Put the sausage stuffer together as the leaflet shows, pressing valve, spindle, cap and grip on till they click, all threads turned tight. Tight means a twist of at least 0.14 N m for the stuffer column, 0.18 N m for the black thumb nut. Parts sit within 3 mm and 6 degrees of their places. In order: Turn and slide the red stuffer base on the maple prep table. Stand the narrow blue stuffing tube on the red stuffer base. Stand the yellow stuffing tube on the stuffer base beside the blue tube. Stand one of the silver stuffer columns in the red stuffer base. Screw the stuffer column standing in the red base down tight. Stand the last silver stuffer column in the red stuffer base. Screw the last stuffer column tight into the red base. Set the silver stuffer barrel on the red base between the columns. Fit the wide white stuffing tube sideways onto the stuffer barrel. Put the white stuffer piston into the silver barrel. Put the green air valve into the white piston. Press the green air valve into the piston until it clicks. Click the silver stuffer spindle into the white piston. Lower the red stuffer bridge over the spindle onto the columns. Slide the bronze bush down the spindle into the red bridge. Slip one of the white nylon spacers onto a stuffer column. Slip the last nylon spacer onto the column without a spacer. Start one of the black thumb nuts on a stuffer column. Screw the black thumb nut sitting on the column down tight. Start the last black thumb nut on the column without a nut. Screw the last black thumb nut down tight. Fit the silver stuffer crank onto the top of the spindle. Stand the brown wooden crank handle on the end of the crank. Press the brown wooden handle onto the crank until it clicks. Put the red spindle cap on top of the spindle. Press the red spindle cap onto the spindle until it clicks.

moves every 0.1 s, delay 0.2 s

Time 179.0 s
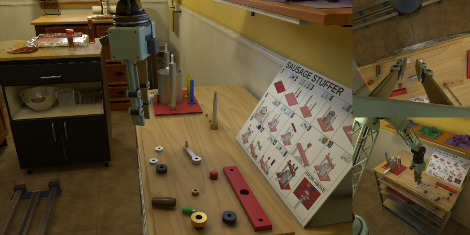C525 R477595447504600500525499597033e398421450

R526511451499499501500
R527510451499498500500
R527511451
R526513453498499500500
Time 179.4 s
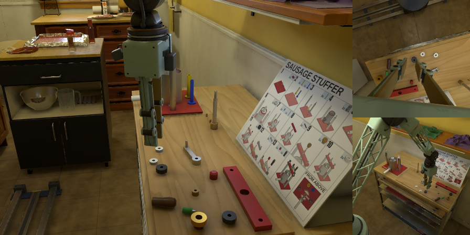C525 R488600423501600501523499597033e407430438

R526515453498499500500
R525520455
R522525459499499499500
R517526469
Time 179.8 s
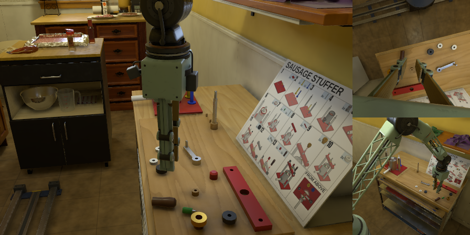C525 R497605406499600501521499598033e416440426

R511523483
R505516494
R502511499
R501506500
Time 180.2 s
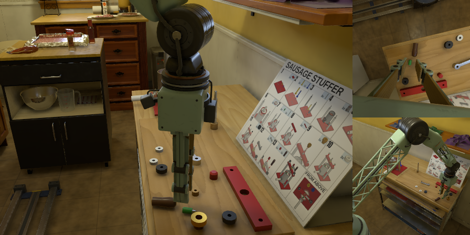C525 R502615394499600502521499598033e423448420

hold
hold
hold
R500504500
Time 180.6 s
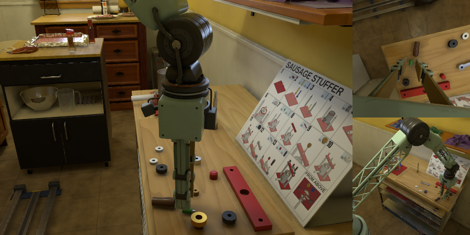C525 R503617394500600500521500598033e423449420

R499509500
R499514500499499500500
R500515500
R500513500
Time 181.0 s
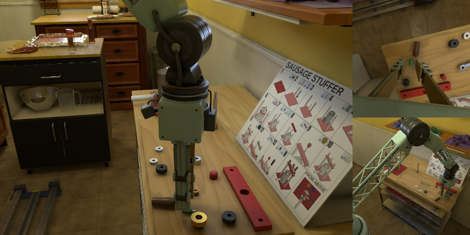C525 R502620394500600500520500598033e424450420

R500510499
hold
hold
R500500500
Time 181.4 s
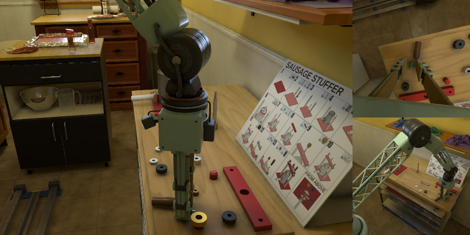C525 R502624394500600500520500598033e426453419

R500500500500500500477
hold
hold
hold
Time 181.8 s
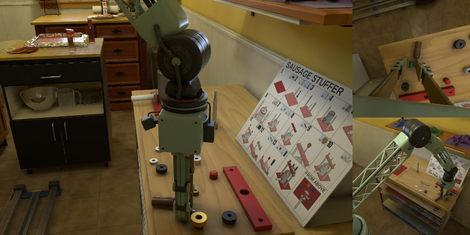C525 R502624394500600500520500598021e426453419

hold
R500500500500500500496
R501496501
R502487502500500500496
R504487505
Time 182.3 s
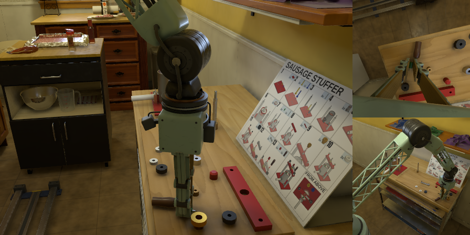C525 R502624394500600500520500598013e426452419

R506499508
R507511508
R504512504
R502506501
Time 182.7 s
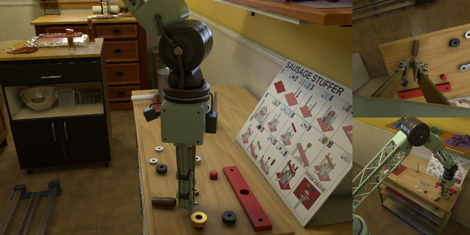C525 R505622397500600500520501598013e427453421

hold
R500501500
hold
hold
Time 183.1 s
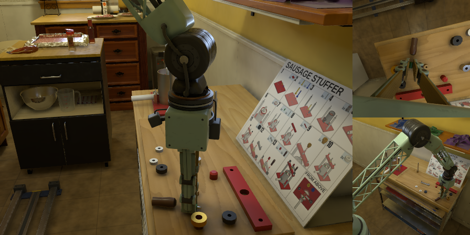C525 R505624397500600500520500598013e428454421

R500500500500500500510
R500500500500500500509
hold
hold
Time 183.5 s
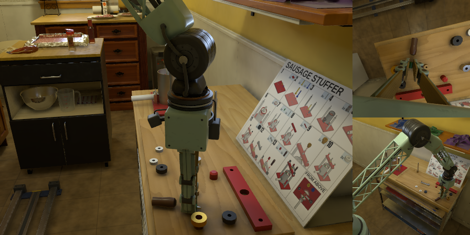C525 R505624397500600500520500598016e428454421

R500496500
R500489500
R498479500
R495471501
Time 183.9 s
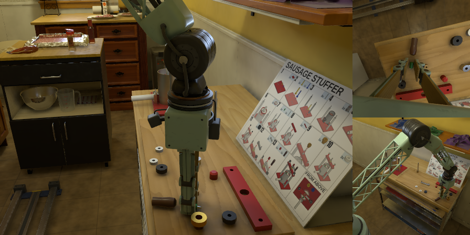C525 R505622397500600500520500598022e427453421

R494477501500500500506
R495494501
R496509501501500501500
R498510500
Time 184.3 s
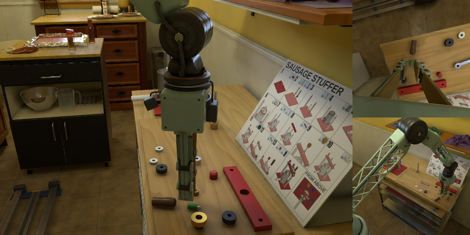C525 R504613397501600499520501598028e422447423

R499505500
hold
hold
hold
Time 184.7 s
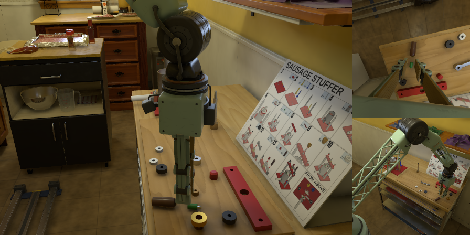C525 R503617398500600500520500598028e423448422

R501504500
R501509500
R501514501
R501515501
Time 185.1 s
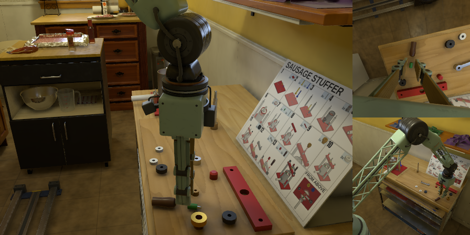C525 R503619398500600500520500598028e424449422

R501513501
R500510500500500500482
hold
hold
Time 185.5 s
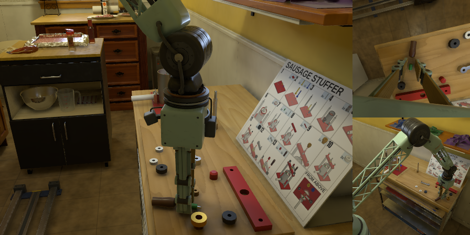C525 R503624398500600500520500598020e427453421

hold
R500499500499500500496
R500492501499500500496
R498483505499498500500
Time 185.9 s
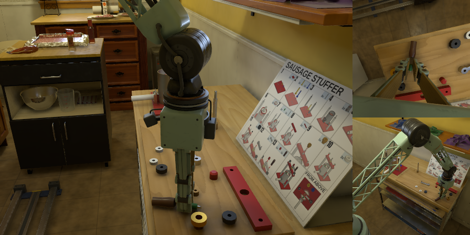C525 R503624398500600500520500598013e427452421

R494475516497493502500
R489472528495488504500
R485474539492483506500
R482478546491480508500
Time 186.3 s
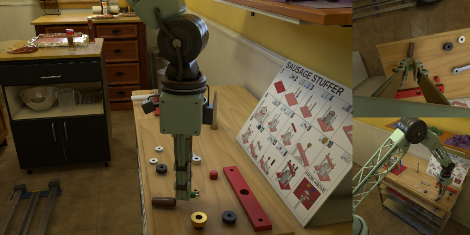C525 R500613406498600495508506600013e422445428

R481483550490479510500
R481486550489477511500
R480488551488475512500
R481490551486474512500
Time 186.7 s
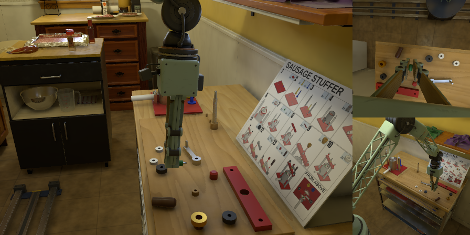C525 R493607424491598480479518596013e419439448

R482490549484474511500
R483491547484474511500
R484491546483474510500
R485491544483474509500
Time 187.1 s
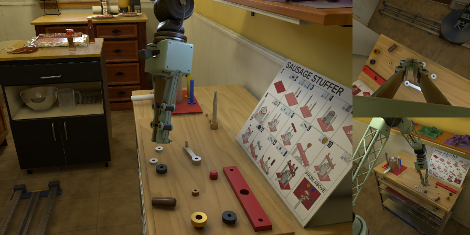C525 R486602445490589456441530575013e418438472

R487491543483474508500
R489491543482475508500
R490491543481475507500
R491492543480474506500
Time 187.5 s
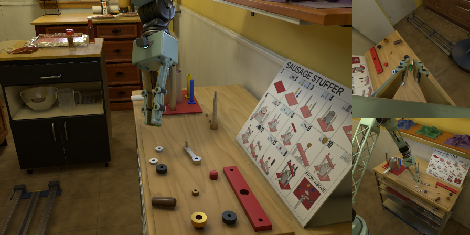C525 R480598466503572431413536533013e414440496

R492491544480473505500
R493491546480472504500
R493491548479471503500
R495490551478470502500
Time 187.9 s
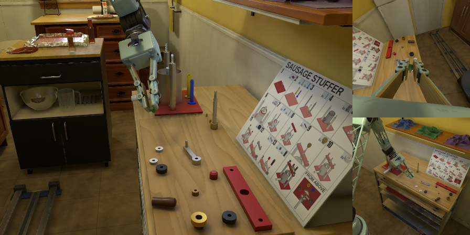C525 R478594482526554420406532491013e408445520

R497489553478470501500
R498490554480471500500
R500490554482472499500
R501490554484473497500
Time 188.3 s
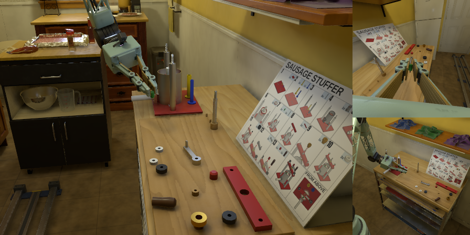C525 R477589508563529428423518439013e399451542

R502490554486474496500
R503490554489476495500
R503491554491477495500
R504492554493478495500
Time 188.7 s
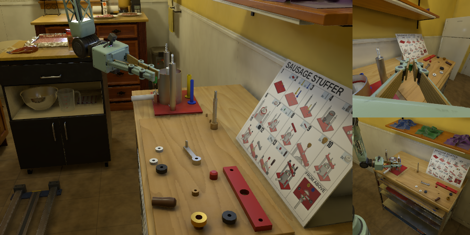C525 R478585531586514452450507413013e391456555

R503493554494480494500
R503496553496482494500
R504501553497483494500
R503507544498485495500
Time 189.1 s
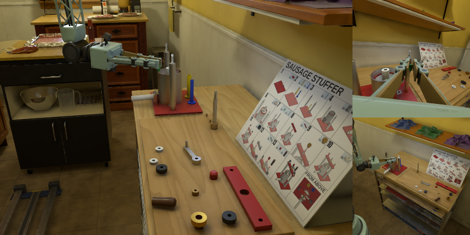C525 R479582552596505473473503404013e388461562

R503515531498489497500
R502517516498493499500
R502514505499496500500
R502509500
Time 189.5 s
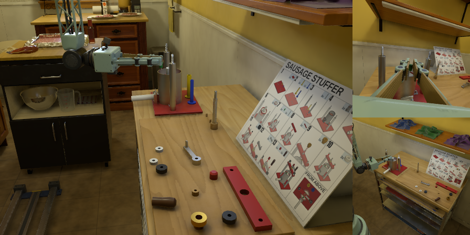C525 R480587567599500488488500401013e389469568

R502507498
hold
R500502499
hold
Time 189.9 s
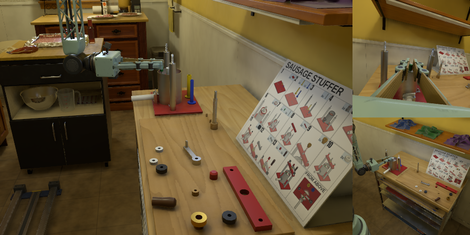C525 R480590567599500490490500401013e391472569

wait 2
R501501499499500500500
R502502499
R502503499
R500504500
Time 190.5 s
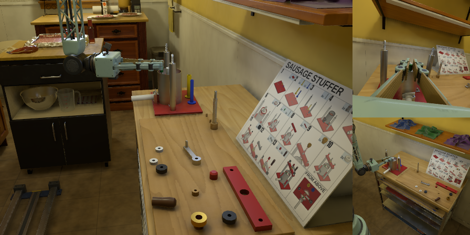C525 R481590567599500490490500401013e391472569

R500504500
R500504500
R500504500
R500504500
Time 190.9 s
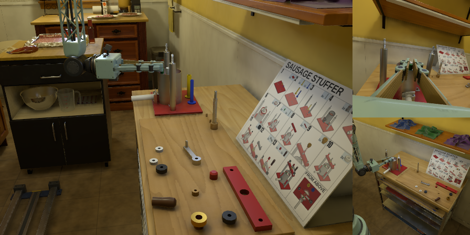C525 R481592567599500490490500401013e392474570

hold
hold
R500502500500500501510
R500502500500500500509
hold
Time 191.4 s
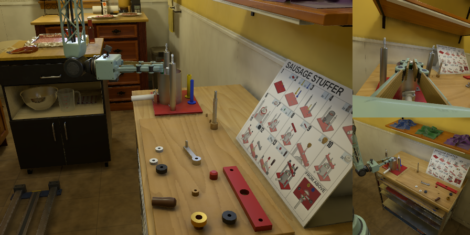C525 R481592567599499490490500401013e392475570

hold
R500500500500500501500
hold
R501499500
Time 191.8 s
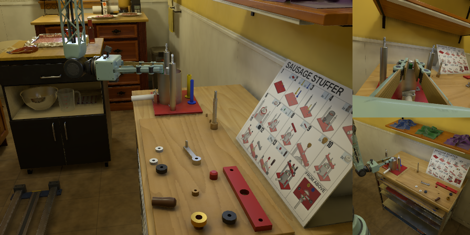C525 R481593567599499490490500401022e393475570

R502496500
R502492499
R504491499
R506492499499500500500
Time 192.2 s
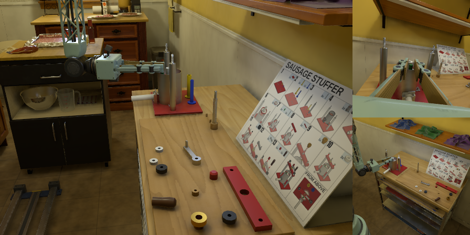C525 R481591566599500490490500401022e392473569

R505496500
hold
R500500500
R500500500500500500478
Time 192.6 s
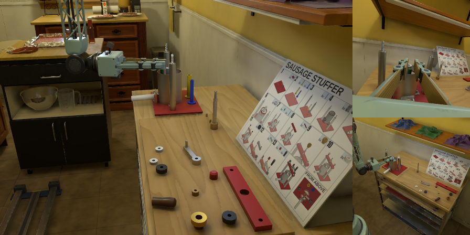C525 R483589566599500490490499401022e393471567

hold
hold
hold
hold
hold
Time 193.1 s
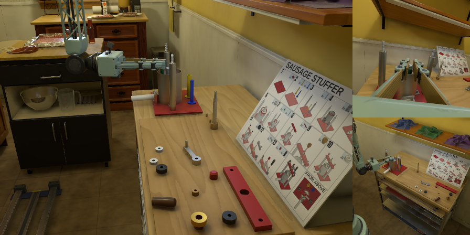C525 R483589566599500490490499401000e393471567

hold
R500502500
R500504499
R500505500
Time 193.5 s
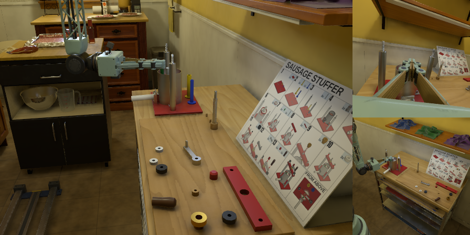C525 R483590566599500490490499401000e393472567

R500506500
R500508500
R500510500
R499510500
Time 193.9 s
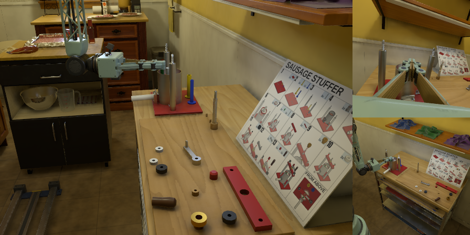C525 R483591566599499490490499401000e394474568

R499509500
R500510500
hold
hold
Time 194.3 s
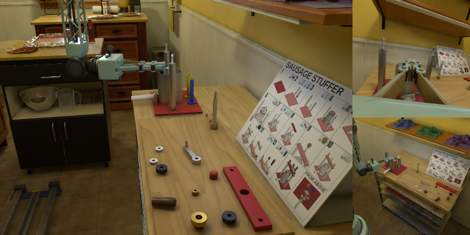C525 R483591566599498490489499401000e394475569

R500506500
R500502500
R499497500
R499492500
R500485500501501500500
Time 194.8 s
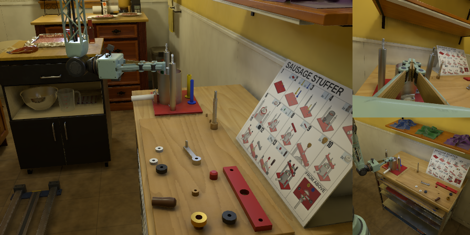C525 R483591566599500490490499401000e393473568

R501481498503503500530
R501472490507509501500
R502463480513515502500
R504463469519521504500
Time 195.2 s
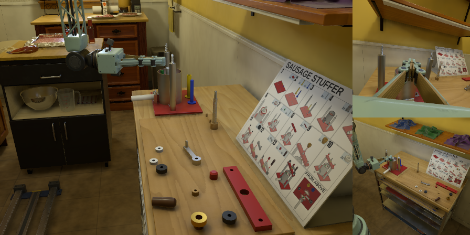C525 R483581564598501481481506402003e389465565

R506468461523526505500
R506474459526528506500
R506480461528528506500
R508485464530527505500
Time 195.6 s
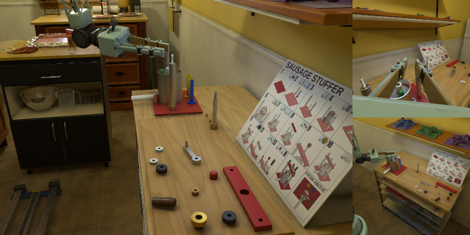C525 R485569550588516455452531418030e382447552

R511490467530526505500
R514493469531525504500
R516496471531524504500
R518499472531524503500
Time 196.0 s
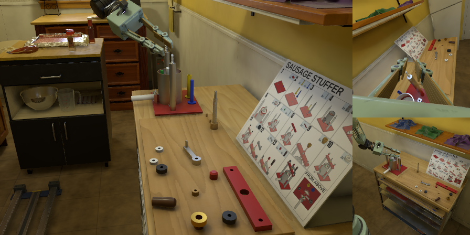C525 R489564535565544438426555462030e383434535

R520501473531524502500
R522504475531523501500
R524506476532523500500
R526507477532524499500
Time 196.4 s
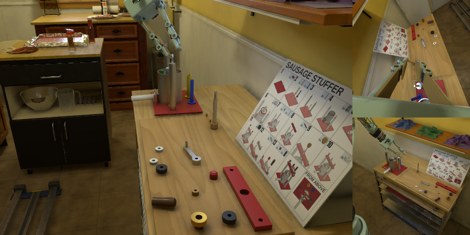C525 R497565524542573445421558517030e388428517

R527509478531524499500
R529512478530524498500
R531515477530525497500
R533518476529526497500
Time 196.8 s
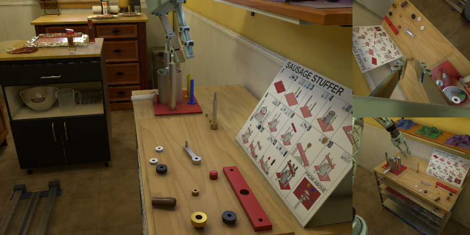C525 R510569514527592473442538572030e396426499

R535522476528526497500
R533527479524523497500
R527529482519519497500
R518526490512513498500
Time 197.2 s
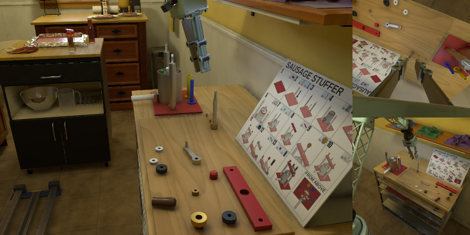C525 R525578504525597498475508596030e406430484

R509520496506507499500
R502514500503502499500
R500510500
R499504500500500499500
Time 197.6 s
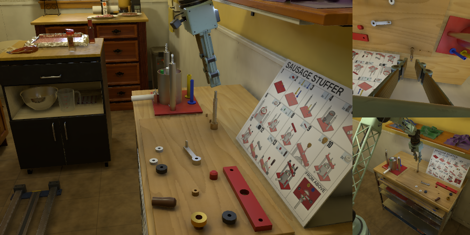C525 R529586502527596505484500599030e413434479

hold
hold
hold
R502506500
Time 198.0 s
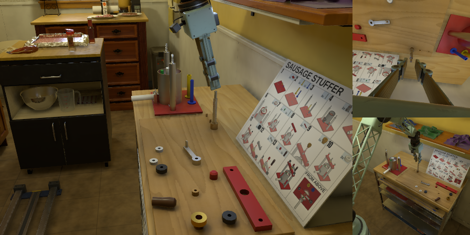C525 R529586502527596505485500599030e413434479

R503512500
R505519500
R505521501
R505518501
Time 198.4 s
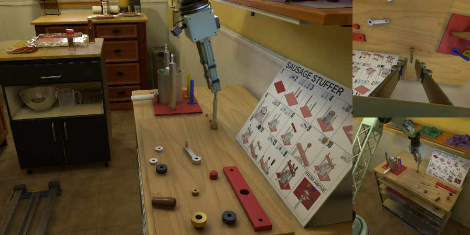C525 R530590502527596504484500599030e415437480

R503511501
R501504500
hold
hold
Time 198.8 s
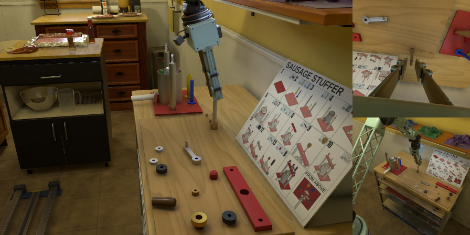C525 R531596503527596504484500599030e419440481

R500500500499500500470
R500500500
R500500500500500500500
hold
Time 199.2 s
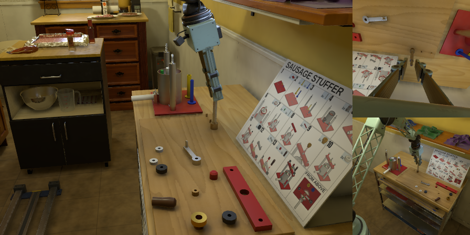C525 R531596503527596504484501599012e419440481

R500500500
hold
R500499500
R500492500
R500484500
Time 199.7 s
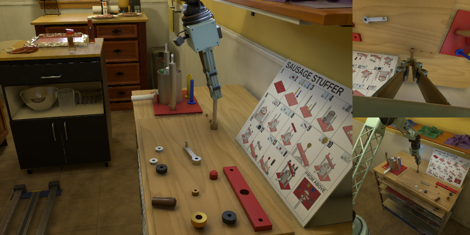C525 R531596503527596504484500599008e419440481

R498475501
R495471502500499500500
R483466508500498500500
R470466514500497500500
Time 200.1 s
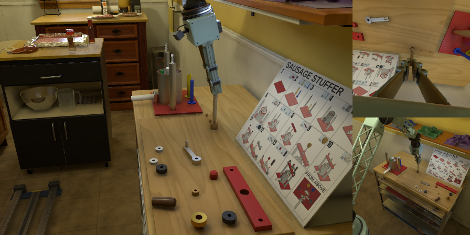C525 R531587503527596504484500599008e414436480

R459470520500497501500
R454475522500497501500
R452480523500496502500
R451482523500495502500
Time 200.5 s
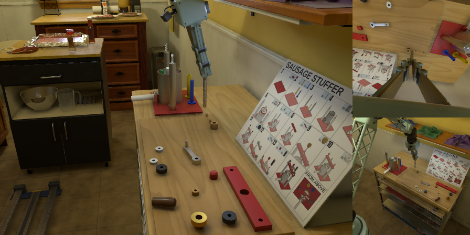C525 R515574511529596505480501598008e398424482

R452483525500495503500
R453483528500495503500
R458482533500495503500
R463481538500495502500
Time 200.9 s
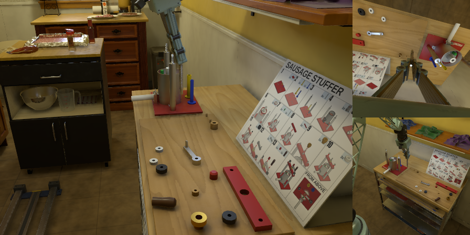C525 R497567520528596507474501597008e382414484

R474478544501495502500
R485477548501495502500
R499478550501495502500
R510480552501495501500
